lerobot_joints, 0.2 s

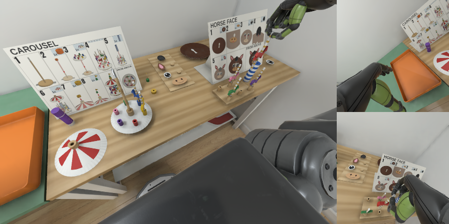R joints 124 102 -75 104 86 -101 27, 309 -543 298, 9 15 -98, 91 -42 2, 0, tips 17 35 106, 19 54 108, 7 45 63, -10 42 56, -22 42 51. L joints -31 85 80 107 92 -103 12, 329 481 301, -1 0 -100, -100 0 1, 96, tips 15 12 123, 21 -106 124, 4 -106 125, -13 -107 122, -28 -104 102. Torso joints 328. Base. Head -29 54. Camera 83 -35 486, 51 -28 -81, -48 -88 0
{"right_j1.pos": 124.0, "right_j2.pos": 101.8, "right_j3.pos": -74.7, "right_j4.pos": 104.0, "right_j5.pos": 85.7, "right_j6.pos": -100.6, "right_j7.pos": 26.7, "right_grip.pos": 0, "right_thumb_x.pos": 17.3, "right_thumb_y.pos": 35.5, "right_thumb_z.pos": 106.1, "right_index_x.pos": 19.3, "right_index_y.pos": 53.9, "right_index_z.pos": 108.2, "right_middle_x.pos": 6.8, "right_middle_y.pos": 45.0, "right_middle_z.pos": 62.7, "right_ring_x.pos": -10.3, "right_ring_y.pos": 42.3, "right_ring_z.pos": 56.1, "right_little_x.pos": -21.8, "right_little_y.pos": 41.8, "right_little_z.pos": 50.6, "left_j1.pos": -30.6, "left_j2.pos": 84.8, "left_j3.pos": 80.0, "left_j4.pos": 106.9, "left_j5.pos": 91.7, "left_j6.pos": -102.8, "left_j7.pos": 12.2, "left_grip.pos": 100, "left_thumb_x.pos": 15.1, "left_thumb_y.pos": 12.0, "left_thumb_z.pos": 123.1, "left_index_x.pos": 21.1, "left_index_y.pos": -105.6, "left_index_z.pos": 124.2, "left_middle_x.pos": 4.0, "left_middle_y.pos": -106.2, "left_middle_z.pos": 125.3, "left_ring_x.pos": -12.5, "left_ring_y.pos": -106.9, "left_ring_z.pos": 121.5, "left_little_x.pos": -28.1, "left_little_y.pos": -104.4, "left_little_z.pos": 102.2, "t1.pos": 327.5, "forward.pos": 0.0, "left.pos": 0.0, "turn_left.pos": 0.0, "pan.pos": -28.6, "tilt.pos": 54.4}

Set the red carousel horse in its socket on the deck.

{"right_j1.pos": 123.3, "right_j2.pos": 98.3, "right_j3.pos": -72.2, "right_j4.pos": 111.6, "right_j5.pos": 87.0, "right_j6.pos": -103.3, "right_j7.pos": 37.6, "right_grip.pos": 0, "right_thumb_x.pos": 18.4, "right_thumb_y.pos": 39.5, "right_thumb_z.pos": 104.2, "right_index_x.pos": 19.8, "right_index_y.pos": 49.1, "right_index_z.pos": 106.1, "right_middle_x.pos": 6.8, "right_middle_y.pos": 45.0, "right_middle_z.pos": 62.6, "right_ring_x.pos": -10.6, "right_ring_y.pos": 42.5, "right_ring_z.pos": 55.9, "right_little_x.pos": -21.3, "right_little_y.pos": 41.4, "right_little_z.pos": 51.4, "left_j1.pos": -30.6, "left_j2.pos": 84.8, "left_j3.pos": 80.1, "left_j4.pos": 106.9, "left_j5.pos": 91.7, "left_j6.pos": -102.9, "left_j7.pos": 12.2, "left_grip.pos": 100, "left_thumb_x.pos": 15.1, "left_thumb_y.pos": 12.0, "left_thumb_z.pos": 123.1, "left_index_x.pos": 21.1, "left_index_y.pos": -105.6, "left_index_z.pos": 124.2, "left_middle_x.pos": 4.0, "left_middle_y.pos": -106.2, "left_middle_z.pos": 125.3, "left_ring_x.pos": -12.5, "left_ring_y.pos": -106.9, "left_ring_z.pos": 121.5, "left_little_x.pos": -28.1, "left_little_y.pos": -104.4, "left_little_z.pos": 102.2, "t1.pos": 327.5, "forward.pos": -0.2, "left.pos": 0.0, "turn_left.pos": 0.0, "pan.pos": -28.5, "tilt.pos": 54.4}
